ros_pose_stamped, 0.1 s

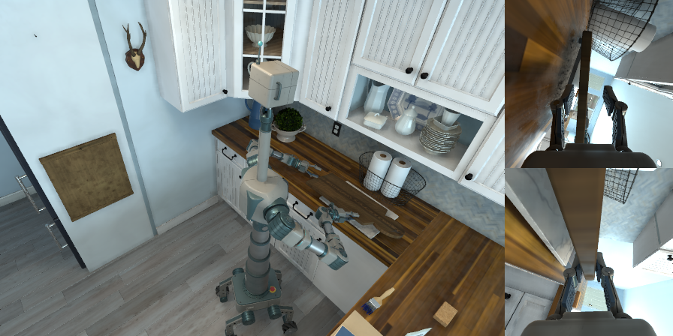R 571 -35 106, 97 -10 -23, 24 11 96, 20. L 528 422 73, 75 -65 -12, 27 14 95, 50. Base. Camera -337 -1058 1469, 19 74 -64, 97 -23 3
right_pose: {position: {x: 0.5706, y: -0.0348, z: 0.1064}, orientation: {x: 0.545, y: 0.564, z: 0.382, w: 0.490}}
right_gripper: {position: 0.0196}
left_pose: {position: {x: 0.5282, y: 0.4220, z: 0.0731}, orientation: {x: 0.629, y: 0.404, z: 0.190, w: 0.636}}
left_gripper: {position: 0.0498}
base: {forward: 0.0000, left: 0.0000, turn_left: 0.000}

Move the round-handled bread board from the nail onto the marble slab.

right_pose: {position: {x: 0.5640, y: -0.0362, z: 0.0810}, orientation: {x: 0.538, y: 0.531, z: 0.416, w: 0.505}}
right_gripper: {position: 0.0003}
left_pose: {position: {x: 0.5001, y: 0.4132, z: 0.0975}, orientation: {x: 0.629, y: 0.402, z: 0.188, w: 0.638}}
base: {forward: 0.0001, left: -0.0001, turn_left: 0.000}
